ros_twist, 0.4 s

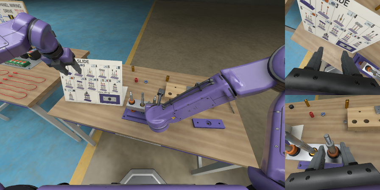R 471 -64 148, 76 -4 -65, -5 -100 1, 42. L 546 331 314, 34 6 -94, 18 -98 0, 51. Base. Head 0 50. Camera 127 0 636, 64 0 -77, 0 -100 0

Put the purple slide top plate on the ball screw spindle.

right_twist: {linear: {x: -0.034, y: -0.003, z: 0.151}, angular: {x: 0.02, y: 0.14, z: -0.28}}
right_gripper: {position: 0.082}
left_twist: {linear: {x: 0.000, y: 0.000, z: 0.000}, angular: {x: 0.00, y: 0.00, z: 0.00}}
left_gripper: {position: 0.051}
cmd_vel: {linear: {x: 0.000, y: 0.000}, angular: {z: 0.000}}
head: {pan: 0.00, tilt: 0.00}
